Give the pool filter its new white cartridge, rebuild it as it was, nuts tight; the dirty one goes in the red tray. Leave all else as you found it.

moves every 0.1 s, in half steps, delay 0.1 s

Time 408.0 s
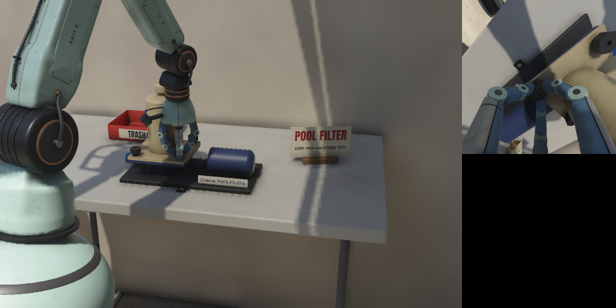C523 R466635584498599513488486598020t500483645i517505645m485513646e435509528

Rt500511495i483494492m514488492
R500496500t500501500i500499500m501500500
Rt500498500i502501500m498501500
Rt500496500i503502500m496501500
R500498500t500493500i505506500m493501500
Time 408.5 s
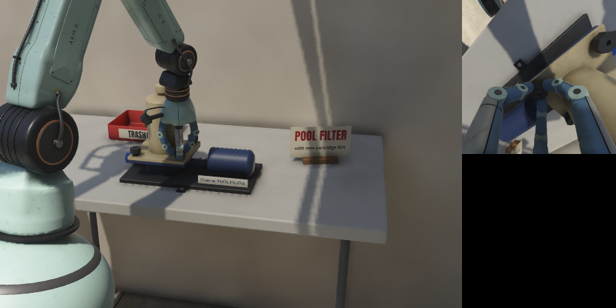C523 R466635584498599514488486598023t500481646i518505646m485515647e435508528

Rt500492500i506508500m493500500
Rt500495501i504506501
Rm497499500
hold
Rt500499500i500501500
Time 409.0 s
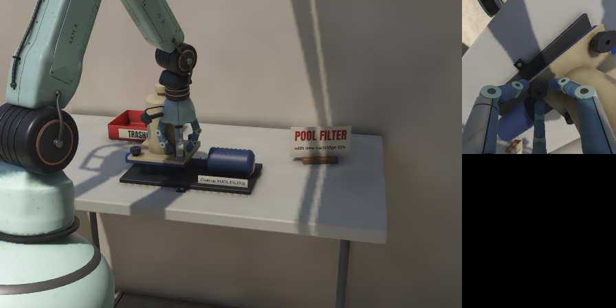C523 R466634584498599514489486598040t500472646i525513647m476514646e434508528

hold
R500502500
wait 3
R500494500t500488500i510507500m489506500
R500486500t500476500i521513500m479512500
R500474500t500478500m480511500
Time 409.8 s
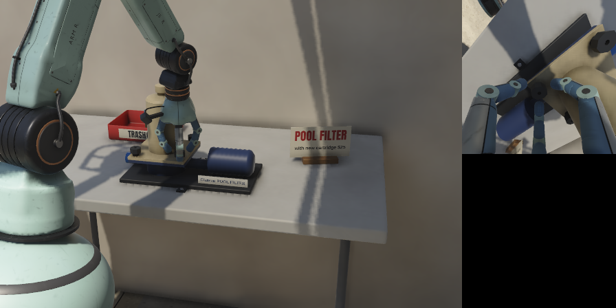C523 R466634584498599514489486598052t500465647i529517647m471517647e434508528

R501464498
R505452494498500499500
R508444488496500499500i503502500
R511436481493500499500i501501500
R517432475493500499500
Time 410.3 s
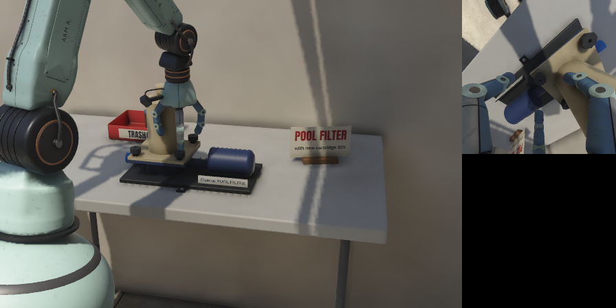C523 R467622582499599512489488599089t500447647i546527647m455526647e431504521

R519432472493500499500
R519432469492500501500
R518434470492500501500
R519436469493500499500
R521436467493500499500
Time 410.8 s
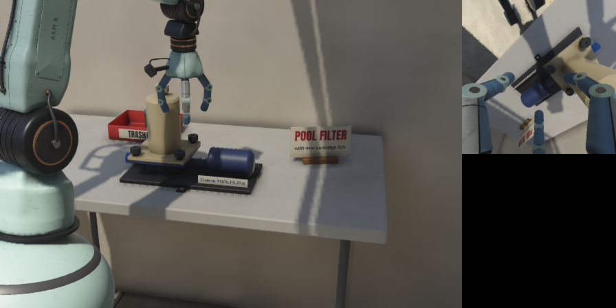C523 R472605574499600506489494599090t500447647i546527647m454526647e425500512

R519438469493500499500
R515450476493500499500
R512466484
R507484492
hold
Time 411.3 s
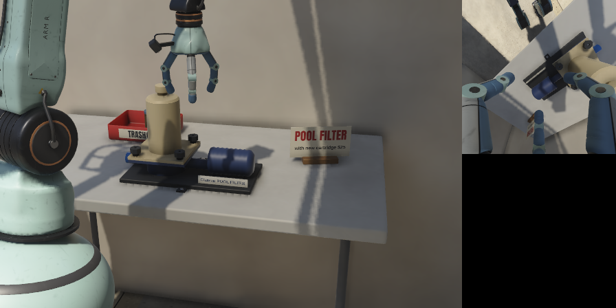C523 R476590566500600501489499599090t500447647i546527647m454526647e421498506

R500500500
hold
hold
hold
hold
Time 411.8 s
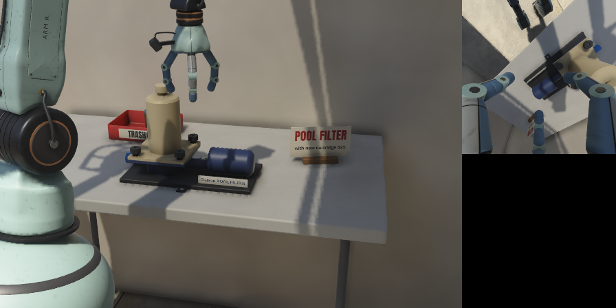C523 R476590566500600500489500599090t500447647i546527647m454526647e421498506

hold
hold
hold
hold
hold
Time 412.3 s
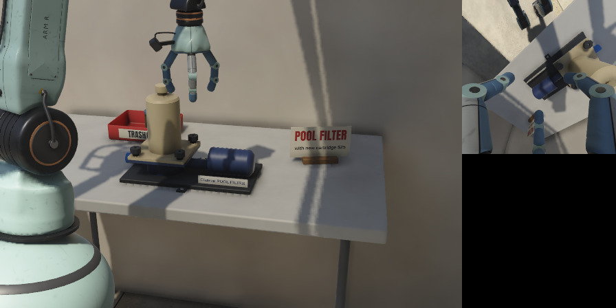C523 R476590566500600500489500599090t500447647i546527647m454526647e421498506

done
